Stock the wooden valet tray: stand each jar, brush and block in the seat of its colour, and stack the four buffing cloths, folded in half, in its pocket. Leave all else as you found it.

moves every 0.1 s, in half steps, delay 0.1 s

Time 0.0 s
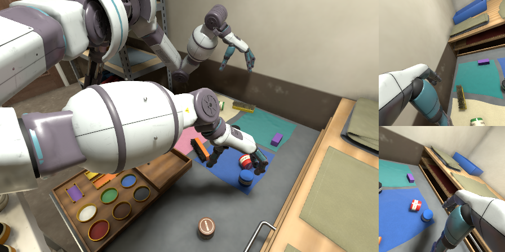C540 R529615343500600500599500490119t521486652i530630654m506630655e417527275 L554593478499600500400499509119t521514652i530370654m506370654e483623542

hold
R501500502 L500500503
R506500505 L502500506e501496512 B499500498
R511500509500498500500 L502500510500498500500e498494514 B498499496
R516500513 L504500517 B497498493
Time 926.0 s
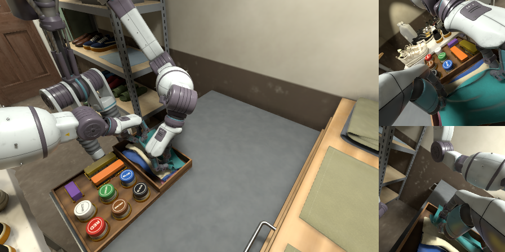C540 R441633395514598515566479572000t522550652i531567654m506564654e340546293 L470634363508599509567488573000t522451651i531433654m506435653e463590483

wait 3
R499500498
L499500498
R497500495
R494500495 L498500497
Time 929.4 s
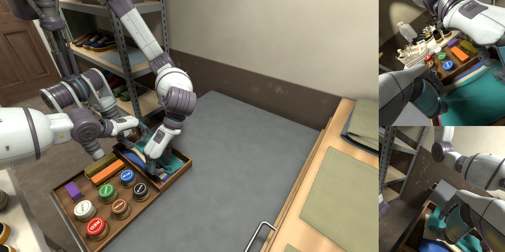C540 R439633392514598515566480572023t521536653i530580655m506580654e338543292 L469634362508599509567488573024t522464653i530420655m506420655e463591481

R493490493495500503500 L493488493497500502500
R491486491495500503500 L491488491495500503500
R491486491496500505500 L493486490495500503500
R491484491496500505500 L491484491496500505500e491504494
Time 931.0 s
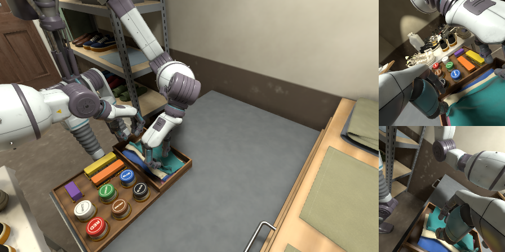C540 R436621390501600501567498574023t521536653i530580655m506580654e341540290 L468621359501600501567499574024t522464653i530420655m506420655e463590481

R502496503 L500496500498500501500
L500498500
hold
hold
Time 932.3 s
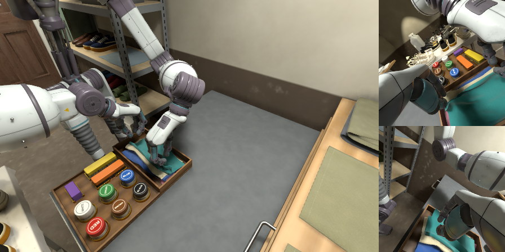C540 R438623394502600502567497574007t522544653i530571654m506572654e344543291 L471622362500600500567500574001t522451652i530431653m506428654e464590484

R512512514505500497500t500503499i500499500 L514512512498500501500t501492498i500506499m500504499
R512514514505500497500t500508498i500495498m500497499 L514512512t500502501i500499500m500501500
R512514514504500495500t500499500i500499500m499500500 L514512512m500499501
R512512514t500502499i500498499m500499499 L514510512m500498501
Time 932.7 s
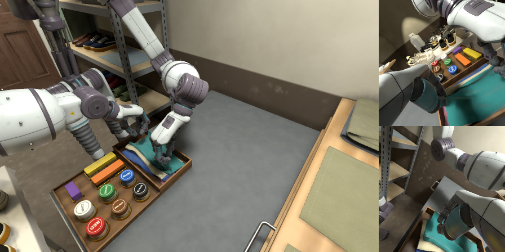C540 R441625397504600505567493574000t522549652i530568654m506571654e345546293 L474625365500600499567501574000t522451652i530432654m506431654e464590486

R510514515502500496500t500496502i500503501m500500501 L514512512
R511514512503500498500 L514514512
R507518510503500498500t500497501 L511516509500500503500
R506520508503500498500 L507518507
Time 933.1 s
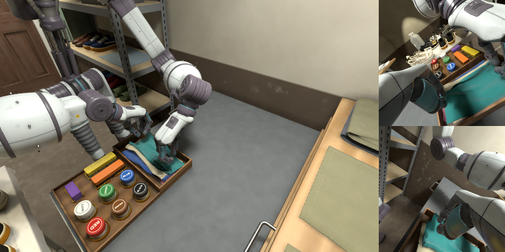C540 R443628399506600507567490574004t522546653i530570654m506571655e347549295 L476627367499600499567501574004t521454653i530430654m506429654e465590488

R503522508e506508505 L505520507
R503522505e508508504 L503522505
R503522505500500497500 L502520503
R501524504 L501522502498500501500
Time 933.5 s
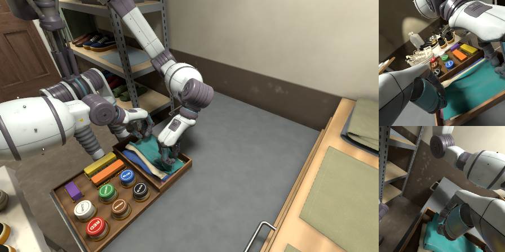C540 R444632401507599508567489574005t522545653i530570655m506571655e348551296 L477631368498600499567502574004t521454653i530430654m506429654e464590490

R498522501 L498518497
R498520497500500500500 L494516495498500501500
R493516493498500501500 L489510488498500501500
R488508486497500502500 L487504485
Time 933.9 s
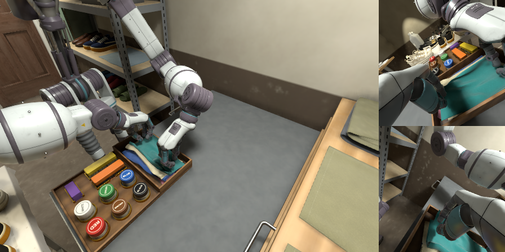C540 R444637401508599508567488574005t522545653i530570655m506571655e348553297 L477635368497600498567504574004t521454653i530430654m506429654e463591490

R486500483497500502500 L486500483498500501500
R485500481498500504500 L485500486498500501500
R484498484498500504500 L485500486497500502500
R485498486497500502500 L487498485
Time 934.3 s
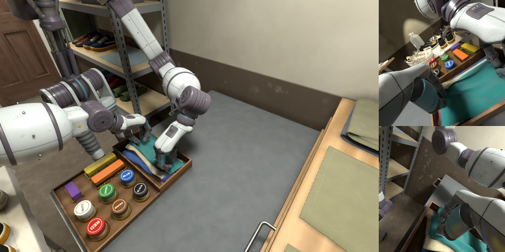C540 R441637397506600507567491574005t522545653i530570655m506571655e346551296 L474635364496600497567505574004t521454653i530430654m506429654e462592487

R488498486497500502500 L488498486
R489498488497500502500 L489498488498500501500e489506488
R493498490 L491498491
R495498493498500501500 L494500495
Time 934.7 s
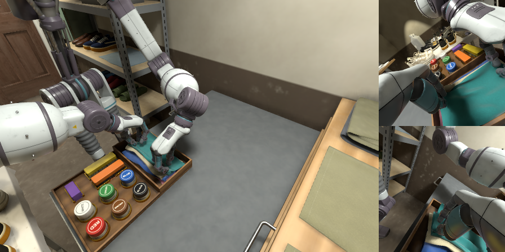C540 R438637395505600504567494574005t522545653i530570655m506571655e344549295 L471635362495600495567507574004t521454653i530430654m506429654e460592486

hold
hold
hold
R497500500
hold
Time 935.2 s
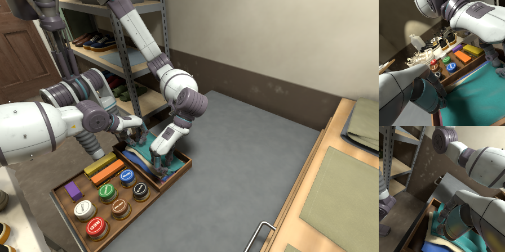C540 R438636394504600504567494574005t522545653i530570655m506571655e343548294 L471635361495600495567507574004t521454653i530430654m506429654e459593485

R495500496500500503500 L499500498
R495502493 L498500497498500501500
R494502492498500501500 L497500495
R491502491498500501500 L497500495497500502500
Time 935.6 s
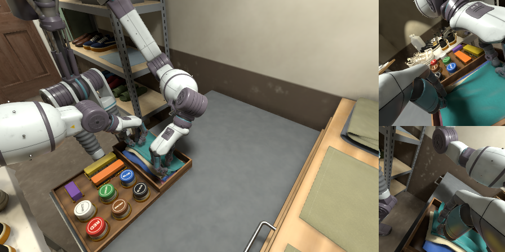C540 R437636393503600504567495574005t522545653i530570655m506571655e343548294 L471635361495600495567507574004t521454653i530430654m506429654e459593485

R490500490497500502500 L494500495
R490500490 L494500495
R493500493 L494500495498500501500
R493500493498500501500 L497500495
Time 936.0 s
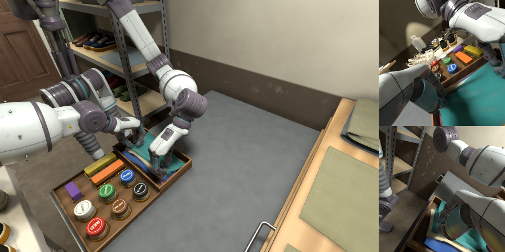C540 R435637391502600502567497574005t522545653i530570655m506571655e342547293 L470635360494600493567509574004t521454653i530430654m506429654e459593484

hold
R498500497 L499500498498500501500
hold
hold
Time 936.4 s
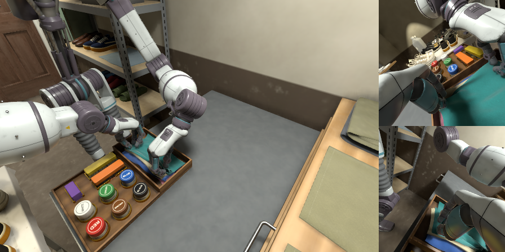C540 R434637390502600501567498574005t522545653i530570655m506571655e341546293 L469635359493599492567510573004t521454653i530430654m506429654e458593484

hold
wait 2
L500498500
R499500498500500503500 L500496500
L500490500
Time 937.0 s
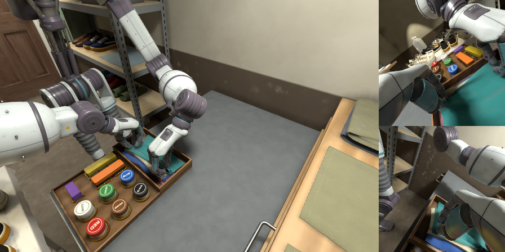C540 R434637390502600501567498574005t522545653i530570655m506571655e341546293 L469634359493599492567511573004t521454653i530430654m506429654e458593484

R499500498 L500486500502500499500
R496500498498500501500 L500482500
R495500496 L500480500502500499500
R495500496497500502500 L502480503502500499500
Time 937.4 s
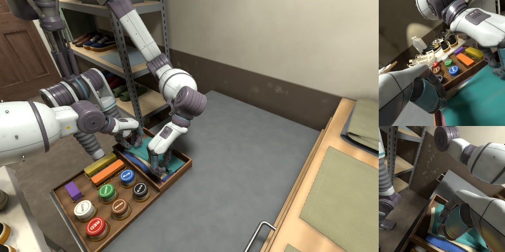C540 R434637390500600500567500574005t522545653i530570655m506571655e341546293 L469632359494600493567510574004t521454653i530430654m506429654e459593484

R495500496497500502500 L506480505503500498500
R497498495495500503500 L509484509505500497500
R495500493496500505500 L511486509505500497500
R495500493 L511490512505500497500
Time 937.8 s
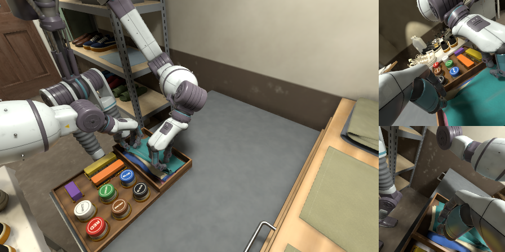C540 R433637389498600498567503574005t522545653i530570655m506571655e341545293 L470628360496600495567507574004t521454653i530430654m506429654e461592484

R494500495497500502500 L512490514
R494498495497500502500 L512490514505500497500
R495500496497500502500 L512492514505500497500
R498500497 L511492512505500497500
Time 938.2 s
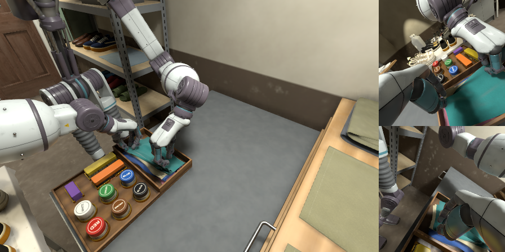C540 R431636388496600496567505574005t522545653i530570655m506571655e341545292 L473626363498600498567503574004t521454653i530430654m506429654e463591485

R498500497498500501500 L510494510503500498500
L506494505
R500500497498500501500 L503498505502500499500
L501500502
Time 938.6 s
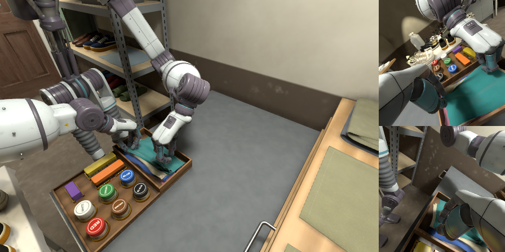C540 R431636387496600495567507574005t522545653i530570655m506571655e341545292 L474625365500600500567501574004t521454653i530430654m506429654e465590486

R500500500
hold
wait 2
R500498500
R500494500
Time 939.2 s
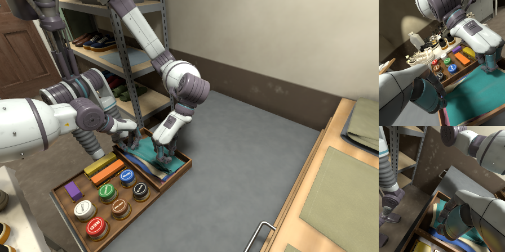C540 R431636387495600495567507574005t522545653i530570655m506571655e341545292 L475625365500600500567500574004t521454653i530430654m506429654e465590486

R500488500
R500484500502500499500
R501478502
R502474503502500499500
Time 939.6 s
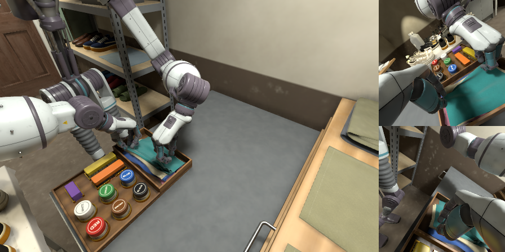C540 R431634387496600495567506574005t522545653i530570655m506571655e341544292 L475625365500600500567500574004t521454653i530430654m506429654e465590486

R507474507503500498500
R511478512503500498500
R515482514505500497500e513498498
R517486517505500497500
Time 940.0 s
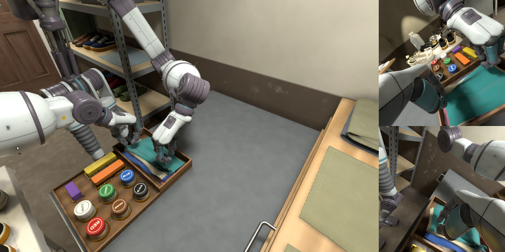C540 R433629389497600497567504574005t522545653i530570655m506571655e341543291 L475625365500600500567500574004t521454653i530430654m506429654e465590486

R517488517505500497500
R517490520503500498500
R517490520502500496500
R518490519504500495500
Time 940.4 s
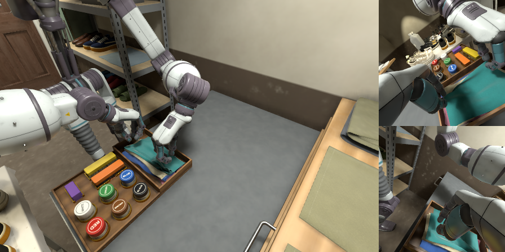C540 R436627392499600500567501574005t522545653i530570655m506571655e344544291 L475625365500600500567500574004t521454653i530430654m506429654e465590486

R516490516505500497500
R512492514503500498500
R509496509
R505498507502500499500
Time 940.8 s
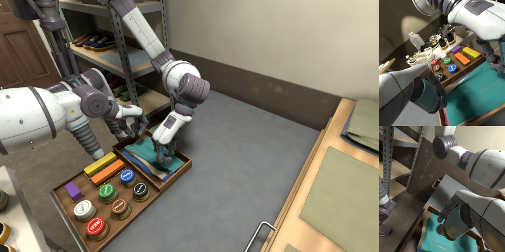C540 R439625396502600502567497574005t522545653i530570655m506571655e346546292 L475625365500600500567500574004t521454653i530430654m506429654e465590486

hold
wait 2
L501500502
R500502500 L501502502
R500508500 L504508502
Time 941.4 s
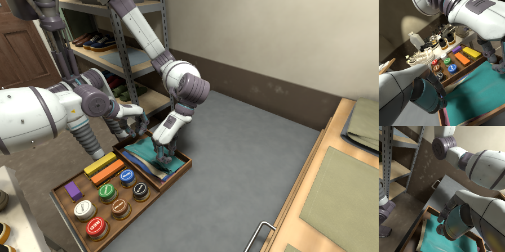C540 R440625396502600503567497574005t522545653i530570655m506571655e347546293 L475625365500600500567500574004t521454653i530430654m506429654e465590486

R500512500 L504512502
R499514498502500499500 L505514504
R500516497 L505514504
R499518496 L508516504
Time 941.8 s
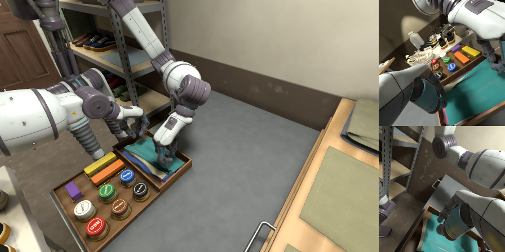C540 R440627396502600503567496574005t522545653i530570655m506571655e346547293 L475627366500600500567500574004t521454653i530430654m506429654e465590487

R499518498 L508518504
R499518498500500497500 L508518504
R499518498 L505518504
R499518496 L505518504
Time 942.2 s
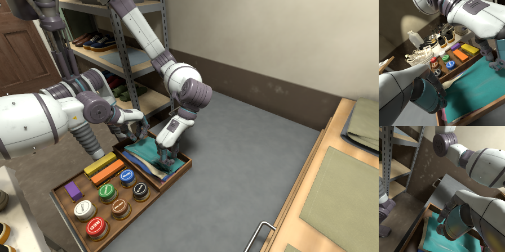C540 R439630396503600504567496574005t522545653i530570655m506571655e346548294 L477630367500600500567500574004t521454653i530430654m506429654e464590488

R500516497 L504518502
R499518498 L503518500
R499516498 L500518500
R494516495 L496516498
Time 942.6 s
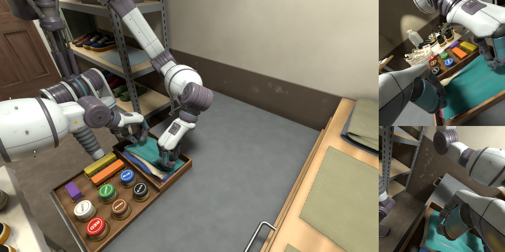C540 R439634395503600504567495574005t522545653i530570655m506571655e345549294 L478634367500600500567500574004t521454653i530430654m506429654e464590488

R493512493 L493512493498500501500
R489508488498500501500 L489508488497500502500
R489502488 L488504486497500502500
R488500486498500501500 L488502486497500502500
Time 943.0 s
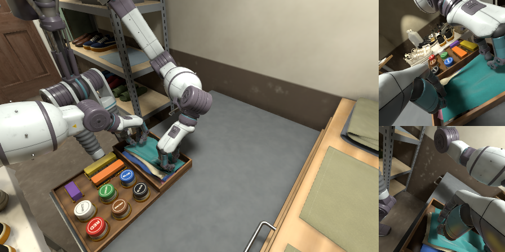C540 R438636394503600503567495574005t522545653i530570655m506571655e344548294 L476636366499600499567501574004t521454653i530430654m506429654e463591487

R489500488498500504500 L488500486497500502500
R488498486 L486500488497500502500
R489498488497500502500 L489498488497500502500
R489498488497500502500 L490498490497500502500
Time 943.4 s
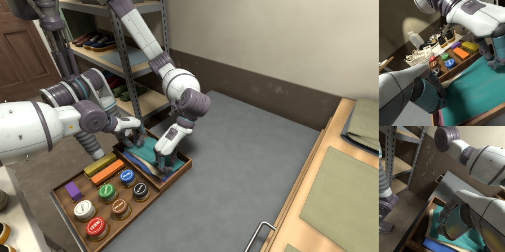C540 R436636391502600502567497574005t522545653i530570655m506571655e342546293 L474636363497600497567504574004t521454653i530430654m506429654e461592486

R491498491 L491498491497500502500
R495498493500500503500 L493500493
R496500498 L497500495
R499500498498500501500
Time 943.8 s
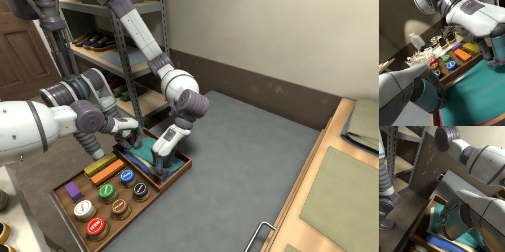C540 R434636389500600501567499574005t522545653i530570655m506571655e341545292 L472636361496600495567506574004t521454653i530430654m506429654e460592485

hold
hold
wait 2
R500498500 L499500498498500501500
R500494500
